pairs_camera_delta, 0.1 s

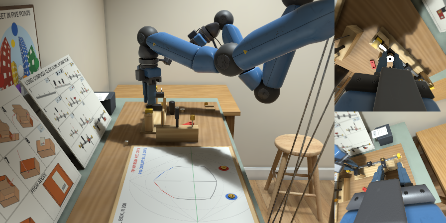R 51 -222 1392, -75 59 31, 14 -32 94, 40. L -64 -42 1240, 1 95 32, -51 -27 82, 21. Base. Camera 475, -1 -95 -32

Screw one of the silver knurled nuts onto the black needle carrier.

R: position x=+0 y=+0 z=+0 | L: position x=+1 y=+0 z=+0 rotation rx=+0.3 ry=+27.6 rz=+8.8 grip=-20 | base forward=+0 left=+0 turn_left=+0.0
